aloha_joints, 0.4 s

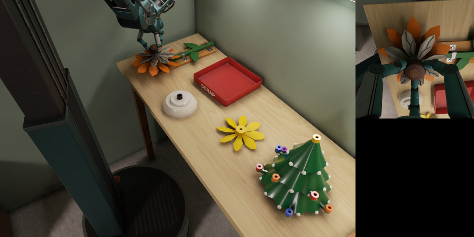R joints -58 25 60 38 -97 74, 243 389 114, 1 0 -100, 96 -27 0, 41, tips 0 -28 151, 24 14 151, -26 15 151. Torso joints 840. Base. Camera 137 -679 805, 11 67 -73, 97 -23 -6
[-1.011, 0.439, 1.055, 0.668, -1.688, 1.298, 0.27, 0.000, -0.028, 0.151, 0.024, 0.014, 0.151, -0.026, 0.015, 0.151, 0.840, 0.000, 0.000, 0.000]

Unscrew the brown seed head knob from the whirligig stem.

[-1.058, 0.604, 0.764, 0.460, -1.893, 0.743, 0.17, 0.000, -0.005, 0.140, -0.006, -0.003, 0.133, 0.007, -0.004, 0.133, 0.840, 0.000, 0.000, 0.000]
